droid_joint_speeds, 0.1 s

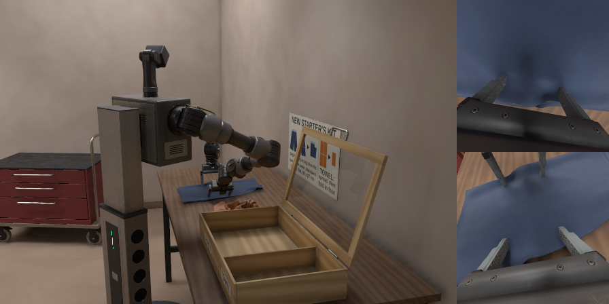R joints 65 25 -114 107 -8 -35 -101, 459 8 24, 36 61 -71, 86 -51 0, 101. L joints 83 16 -116 77 -62 -1 31, 557 171 20, 0 0 -100, -86 51 0, 103. Torso joints 794. Base. Camera -974 -1532 717, 68 70 -22, 71 -70 -1

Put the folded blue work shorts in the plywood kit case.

[-0.05, -0.02, -0.01, -0.07, 0.04, 0.03, -0.05, 0.09, -0.05, -0.03, -0.02, -0.09, 0.03, 0.02, -0.05, 0.09, 0.000, 0.000, 0.000, 0.00]
